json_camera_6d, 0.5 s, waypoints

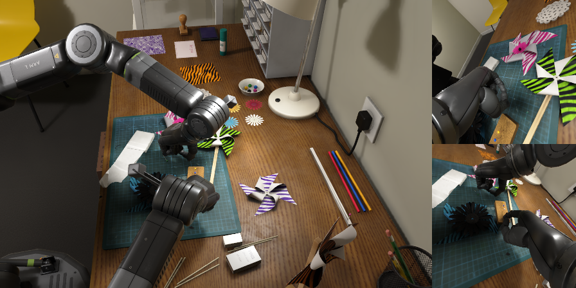R -67 145 852, -22 62 75, 49 -59 64, 0, tips 33 78 94, 29 109 121, 5 40 64, -10 37 59, -22 38 55. L -88 34 989, 0 74 68, 78 43 -46, 0, tips 18 -39 106, 19 -52 108, 7 -45 65, -10 -41 58, -22 -41 52. Camera 1454, 0 -74 -68
{"right": {"position": [-0.067, 0.145, 0.852], "rotation": [-0.842, -0.511, 0.172, 0.491, -0.594, 0.637], "gripper": 0.000, "thumb": [0.033, 0.078, 0.094], "index": [0.029, 0.109, 0.121], "middle": [0.005, 0.040, 0.064], "ring": [-0.010, 0.037, 0.059], "little": [-0.022, 0.038, 0.055]}, "left": {"position": [-0.088, 0.034, 0.989], "rotation": [0.627, -0.527, 0.574, 0.779, 0.425, -0.460], "gripper": 0.000, "thumb": [0.018, -0.039, 0.106], "index": [0.019, -0.052, 0.108], "middle": [0.007, -0.045, 0.065], "ring": [-0.010, -0.041, 0.058], "little": [-0.022, -0.041, 0.052]}}

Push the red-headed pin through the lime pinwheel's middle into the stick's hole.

{"right": {"position": [-0.068, 0.146, 0.852], "rotation": [-0.842, -0.511, 0.174, 0.490, -0.589, 0.643], "gripper": 0.000, "thumb": [0.033, 0.078, 0.094], "index": [0.028, 0.107, 0.122], "middle": [0.006, 0.041, 0.064], "ring": [-0.010, 0.038, 0.059], "little": [-0.022, 0.038, 0.054]}, "left": {"position": [-0.089, 0.024, 0.981], "rotation": [0.618, -0.531, 0.579, 0.786, 0.420, -0.454], "gripper": 0.001, "thumb": [0.018, -0.042, 0.104], "index": [0.020, -0.049, 0.106], "middle": [0.007, -0.045, 0.065], "ring": [-0.011, -0.042, 0.057], "little": [-0.021, -0.041, 0.053]}}
